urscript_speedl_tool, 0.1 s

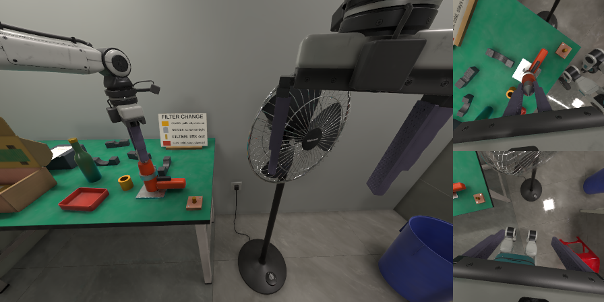R 142 143 178, 0 100 0, 95 0 -32, 128. L -275 260 419, 0 100 0, 67 0 -74, 27. Base. Camera 421, 0 51 86, 100 0 0

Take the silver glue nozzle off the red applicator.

speedl(in_tool([0.000, 0.000, 0.000, 0.00, 0.00, 0.00]), a=5) # right
rq_move(0) # right
speedl(in_tool([-0.001, 0.000, -0.035, 0.00, 0.00, 0.00]), a=5) # left
rq_move(255) # left
set_base([0.000, 0.000, 0.00])
